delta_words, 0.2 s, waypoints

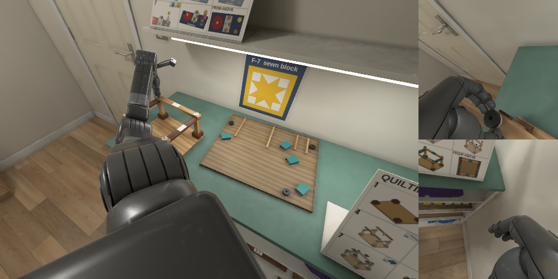R 430 414 -279, -24 97 -8, 92 26 30, 96, tips 15 -12 123, 21 106 124, 4 106 125, -13 107 122, -28 104 102. L -260 448 757, 0 100 0, 37 0 -93, 30, tips 16 -25 124, 24 -69 125, 7 -70 125, -10 -40 59, -22 -41 54. Base. Head 62 46. Camera 618, 0 72 70, 100 0 0

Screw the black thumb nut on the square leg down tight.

L right 1 up 1 away 1 ccw 27 open 1t499501500i500500500m500500500r500500502l501502503 B500500500
